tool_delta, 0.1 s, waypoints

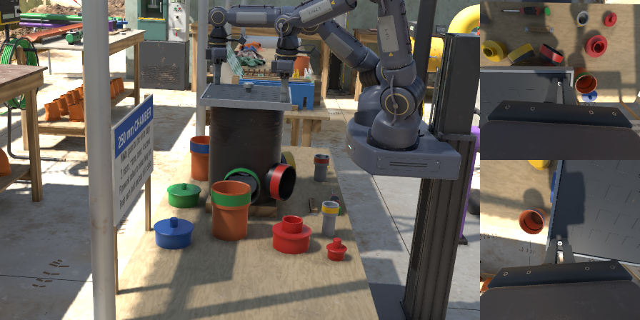R -68 349 2025, 0 100 0, 22 0 -98, 9. L 153 349 1774, 0 100 0, -14 0 -99, 9. Base. Camera 1420, 1 30 95, 100 -4 0

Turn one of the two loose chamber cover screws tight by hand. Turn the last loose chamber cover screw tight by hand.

R500500502500500500491 L500499500500500497508 B500501501
